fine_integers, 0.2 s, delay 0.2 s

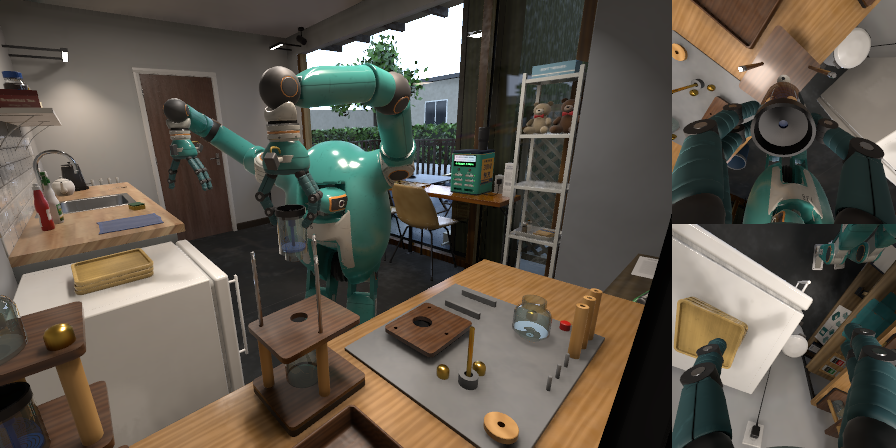R 249 -421 1158, 0 -1 -100, 0 100 -1, 126, tips 0 -75 146, 12 74 147, -12 74 147. L 557 107 1152, 1 0 -100, 10 -100 0, 50, tips 0 34 145, 12 -34 147, -12 -33 147. Base. Camera 1105 394 1315, -90 -32 -28, -32 95 -5
24911,-42080,115793,44,31408,-96,12610,0,-7490,14558,1151,7365,14673,-1151,7364,14673,55699,10660,115178,31355,1506,94,5046,0,3404,14516,1151,-3374,14675,-1151,-3330,14650,0,0,0

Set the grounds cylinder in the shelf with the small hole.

24910,-42082,115740,45,31421,-89,12610,0,-7487,14559,1152,7360,14675,-1151,7360,14675,55758,10705,106890,31340,1533,159,3563,0,1720,14101,1151,-1986,14435,-1151,-2044,14423,1,-2,-1
